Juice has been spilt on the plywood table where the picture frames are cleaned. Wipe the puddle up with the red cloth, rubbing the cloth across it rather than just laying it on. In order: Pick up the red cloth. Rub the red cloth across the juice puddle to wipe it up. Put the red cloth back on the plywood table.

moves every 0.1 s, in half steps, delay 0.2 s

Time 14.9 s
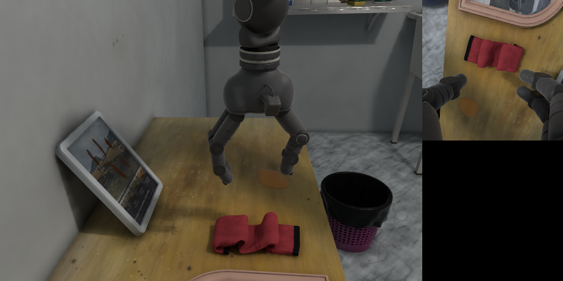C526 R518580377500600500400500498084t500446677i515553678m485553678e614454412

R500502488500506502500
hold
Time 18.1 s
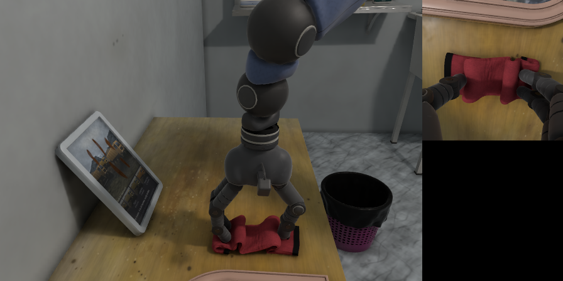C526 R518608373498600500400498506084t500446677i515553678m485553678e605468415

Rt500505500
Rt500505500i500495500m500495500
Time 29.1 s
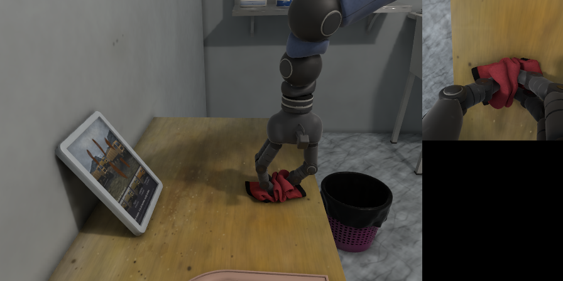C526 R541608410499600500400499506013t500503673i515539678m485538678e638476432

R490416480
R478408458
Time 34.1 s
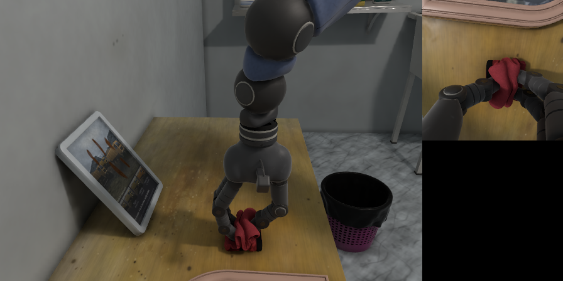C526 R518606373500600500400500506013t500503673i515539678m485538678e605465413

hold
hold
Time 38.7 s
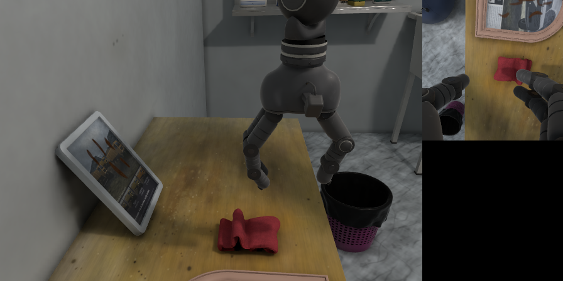C526 R532574367500600500400500506074t500450676i515548678m485547678e623452415

done
